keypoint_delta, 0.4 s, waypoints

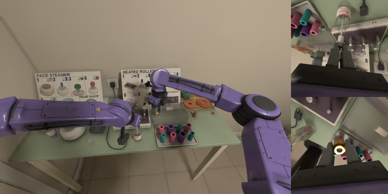R 61 458 427, 0 100 0, 68 0 73, 30. L -45 447 355, 22 83 51, -92 0 39, 11. Base. Camera 618, 0 64 77, 100 0 0

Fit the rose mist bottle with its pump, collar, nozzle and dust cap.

R500500500520500522479500478 L500511499510500496490500505 B500500500
